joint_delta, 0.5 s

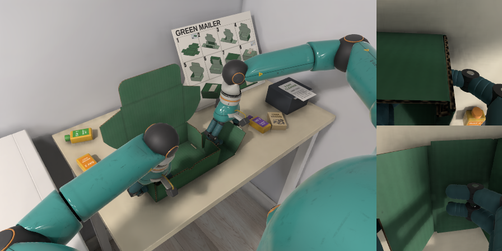R joints 100 71 -78 106 -87 74 147, 502 -196 19, -1 11 -99, -1 99 11, 33, tips 0 -34 131, 12 15 130, -12 15 130. L joints 86 47 -59 118 -123 98 172, 485 86 14, 30 2 -95, 1 100 3, 4, tips 0 12 129, 12 -9 130, -12 -9 130. Torso joints 385. Base. Camera 62 297 617, 60 -49 -64, -62 -78 2

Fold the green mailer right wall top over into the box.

R484507490495490481485491t500500500i500491500m500491500 L501499499499500502500496t500481486i500514492m500515490
